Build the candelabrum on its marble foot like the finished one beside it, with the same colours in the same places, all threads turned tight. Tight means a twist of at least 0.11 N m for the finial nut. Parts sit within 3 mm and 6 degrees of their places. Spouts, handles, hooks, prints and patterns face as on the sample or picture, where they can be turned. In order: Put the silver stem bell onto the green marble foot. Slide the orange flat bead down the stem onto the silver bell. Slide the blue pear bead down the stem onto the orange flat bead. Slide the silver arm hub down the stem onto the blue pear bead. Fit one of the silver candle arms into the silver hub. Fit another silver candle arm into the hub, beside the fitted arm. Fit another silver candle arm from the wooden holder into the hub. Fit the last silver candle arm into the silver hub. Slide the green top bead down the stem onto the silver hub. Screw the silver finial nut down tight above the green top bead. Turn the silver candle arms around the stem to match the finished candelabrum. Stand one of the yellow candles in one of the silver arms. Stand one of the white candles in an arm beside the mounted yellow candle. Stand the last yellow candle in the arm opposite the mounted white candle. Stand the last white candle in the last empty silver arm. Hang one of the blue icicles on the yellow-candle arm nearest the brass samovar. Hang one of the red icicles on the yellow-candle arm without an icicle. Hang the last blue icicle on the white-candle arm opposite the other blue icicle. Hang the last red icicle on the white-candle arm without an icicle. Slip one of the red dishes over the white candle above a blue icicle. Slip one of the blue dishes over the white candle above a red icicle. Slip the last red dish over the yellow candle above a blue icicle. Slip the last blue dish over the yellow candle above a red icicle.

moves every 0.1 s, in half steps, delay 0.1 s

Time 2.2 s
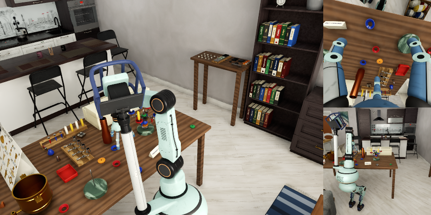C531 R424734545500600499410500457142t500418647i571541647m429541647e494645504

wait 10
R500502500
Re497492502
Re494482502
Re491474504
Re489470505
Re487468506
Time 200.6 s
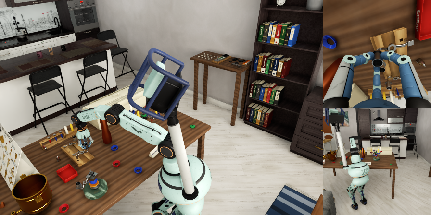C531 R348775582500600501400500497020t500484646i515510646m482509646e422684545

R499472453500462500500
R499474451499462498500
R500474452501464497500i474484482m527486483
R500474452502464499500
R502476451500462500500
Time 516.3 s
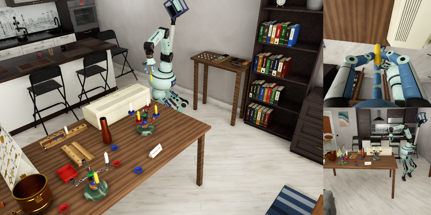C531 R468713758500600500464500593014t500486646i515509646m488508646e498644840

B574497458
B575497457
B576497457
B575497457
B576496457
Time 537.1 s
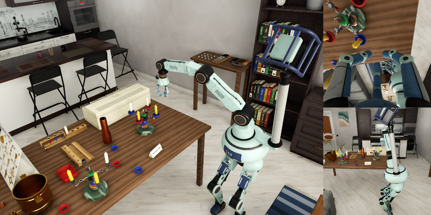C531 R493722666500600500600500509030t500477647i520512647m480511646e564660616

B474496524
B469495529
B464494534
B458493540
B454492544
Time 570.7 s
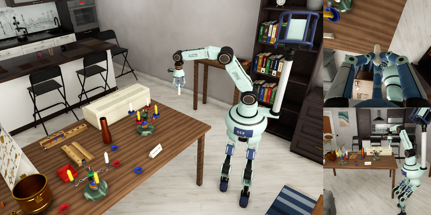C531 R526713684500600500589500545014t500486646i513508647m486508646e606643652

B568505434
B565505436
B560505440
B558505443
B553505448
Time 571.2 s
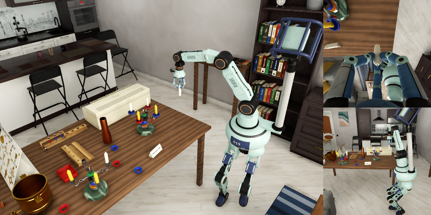C531 R526713680500600500597500523014t500486646i513508647m486508646e597643630

B550505451
B544505456
B539504462
B534504467
B528503472
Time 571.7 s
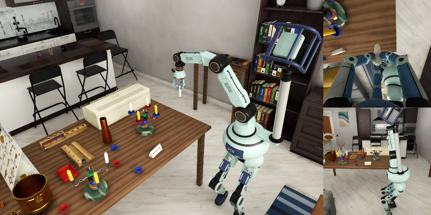C531 R526713677500600500600500506014t500486646i513508647m486508646e587643616

B522503478
B515502485
B509501491
B504500497
B505499503
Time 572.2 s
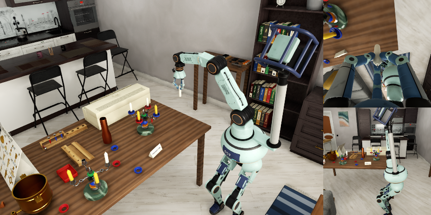C531 R526713676500600500600500500014t500486646i513508647m486508646e582643610

B511496509
B520493515
B529491522
B537489527
B543487532
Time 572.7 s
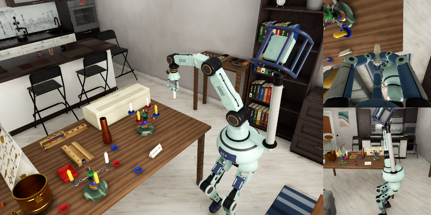C531 R512713668500600500600500505014t500486646i513508647m486508646e573643606

B549485536
Ri483492490 B555483541
B559482544
B563482547
B565482549
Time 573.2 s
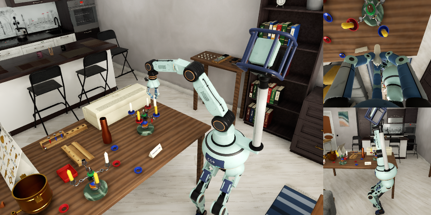C531 R471713639500600500598500520014t500486646i513508647m486508646e543643588

B567481551
B568480551
B568480551
B567480550
B564481548
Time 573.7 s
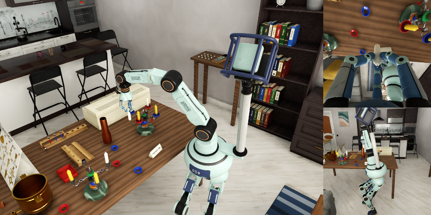C531 R424713589500600501592500540014t500486646i513508647m486508646e501643551

B560482545
B555484541
B551485538
B545486534
B538488529
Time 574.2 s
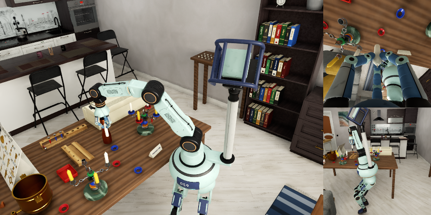C531 R398713551500600501585500552014t500486646i513508647m486508646e482643526

B531490524
B524492518
B516495512
B507498506
hold
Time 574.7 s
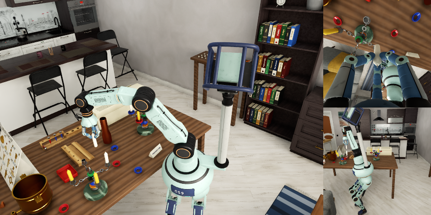C531 R387713529500600501581500558014t500486646i513508647m486508646e471643509

hold
hold
hold
hold
hold
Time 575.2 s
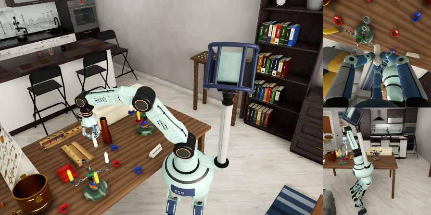C531 R387713530500600500581500558014t500486646i513508647m486508646e471643509

R486512500500496500500
R468528494500492500500
R447548491500490500500
R434558490500486500500
R431562492501484502500
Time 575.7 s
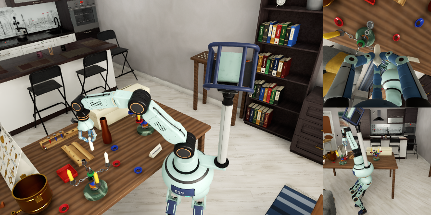C531 R379720529500600500577500563014t500486646i513508647m486508646e465647510

R435558492501486502500
R452542493501490502500
R471526495501494502500
R486512497
hold
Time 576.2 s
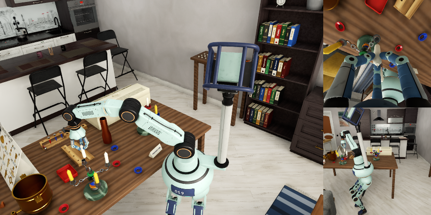C531 R366732527500600501571499571014t500486646i513508647m486508646e451660512

hold
hold
R488510508496498498500t500516491i476488484m524489485
R477522512492498495500t500518489i474486481m526488482
R477530512492500495500m526487482
R488528508
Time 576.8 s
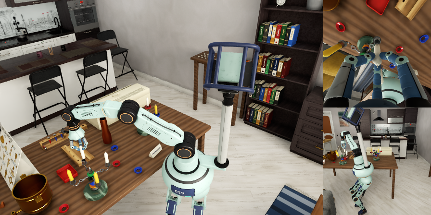C531 R363735528502600498570500571013t500487645i512508646m486509646e446667515

R497524502497500499500t500517490i473486481m526487482
R500520500
R500522500
R502522499
R502526499
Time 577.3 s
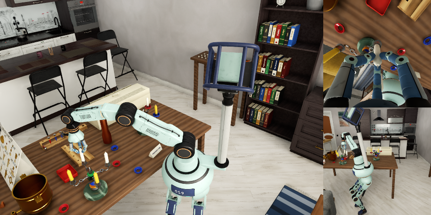C531 R362740529502600496570501571013t500487645i512508646m486509646e445668515

R499526498
R499524498
R502524499
R502524499
R499524498
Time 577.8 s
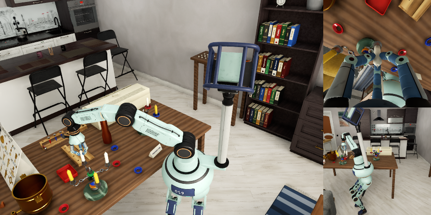C531 R362745529502600496570501571013t500487645i512508646m486508646e445669515

hold
R502516499
hold
hold
R500504500
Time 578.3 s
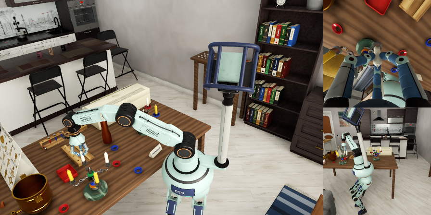C531 R362746528502600496570501571013t500487645i512508646m487508645e444669515

R500494500t500513493i479490487m520490488
R500494500t500505498i492496497m507496497
Rt500499500i501500500m499500500
R500498500t500497500i502501500m498501500
Ri502501499
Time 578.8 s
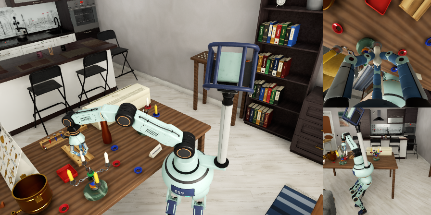C531 R362745528502600496570501571016t500485646i513508647m485509646e445669515

Rm499501499
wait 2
Rm501500500
hold
Rt500499500i502501500
Rt500498501m500500501
hold
R500498500
R500480500t500499500m499500500
R500458500t500497500i502501500m498501500
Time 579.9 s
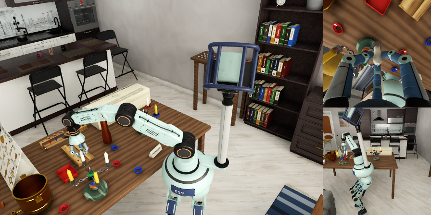C531 R362744528502600496570501571022t500481646i517510646m484510646e445668515

R504432500500498500500
R507416500503494501500m498501500
R509414499504486502500
R509426496504480502500
R508446497504480502500
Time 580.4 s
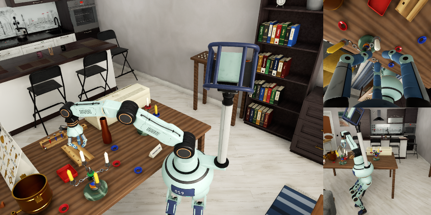C531 R363727528501600498566501575027t500478646i519511646m482511646e447665515

R506466498503486501500
R503484501
R500494500500498500500
R500500500
hold
